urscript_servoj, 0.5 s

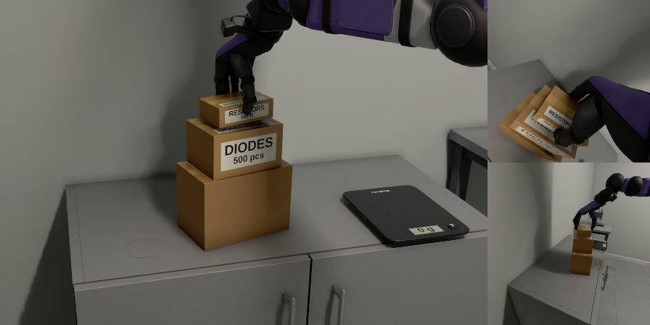R joints -25 -10 108 11 -61 -3, 384 157 248, 0 -1 -100, 96 28 0, 65, tips 14 8 122, 21 88 123, 4 88 123, -13 88 119, -28 85 106. Torso joints 576. Camera -645 436 559, 89 -26 -37, -27 -96 2
servoj([-0.4309, -0.1768, 1.8811, 0.1873, -1.0599, -0.0539])
rq_move(77)
set_thumb([0.014, 0.008, 0.122])
set_index([0.021, 0.088, 0.123])
set_middle([0.004, 0.088, 0.123])
set_ring([-0.013, 0.088, 0.119])
set_little([-0.028, 0.085, 0.106])
set_torso([0.576])

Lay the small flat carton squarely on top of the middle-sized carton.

servoj([-0.4332, -0.1794, 1.8611, 0.1832, -1.0376, -0.0461])
rq_move(66)
set_thumb([0.015, 0.005, 0.123])
set_index([0.021, 0.091, 0.123])
set_middle([0.004, 0.090, 0.123])
set_ring([-0.013, 0.091, 0.119])
set_little([-0.028, 0.087, 0.105])
